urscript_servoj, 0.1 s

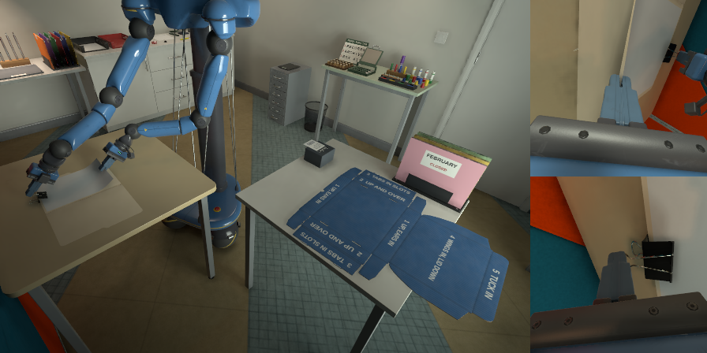R joints -1 42 34 -34 -39 -41, 788 -279 47, 64 -34 -69, -61 33 -72, 0. L joints -49 12 78 -29 -45 -51, 523 -174 36, 73 -30 -61, 56 -24 79, 2. Torso joints 628. Base. Camera 1223 940 856, -74 -30 -60, -41 91 5
servoj([-0.0199, 0.7317, 0.5951, -0.5889, -0.6797, -0.7198]) # right
rq_move(255) # right
servoj([-0.8490, 0.2097, 1.3580, -0.5137, -0.7816, -0.8981]) # left
rq_move(251) # left
set_torso([0.628])
set_base([0.000, 0.000, 0.0000])

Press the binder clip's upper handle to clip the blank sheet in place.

servoj([-0.0168, 0.7825, 0.4546, -0.6002, -0.6288, -0.6852]) # right
servoj([-0.8436, 0.2198, 1.3429, -0.5074, -0.7771, -0.9038]) # left
rq_move(255) # left
set_torso([0.627])
